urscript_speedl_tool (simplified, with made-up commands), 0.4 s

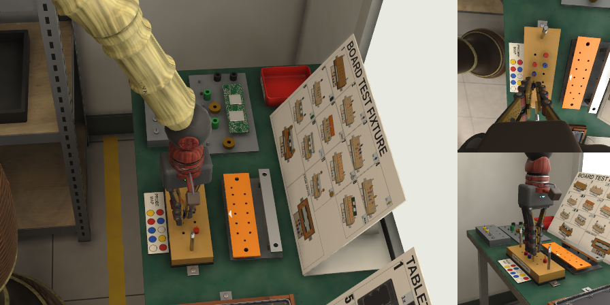R -4 1311 827, -1 100 0, 97 1 23, 9. Camera 1386, 5 80 60, 100 -7 0

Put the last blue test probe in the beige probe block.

speedl(in_tool([-0.002, -0.001, 0.008, 0.00, 0.00, 0.00]), a=5)
rq_move(255)
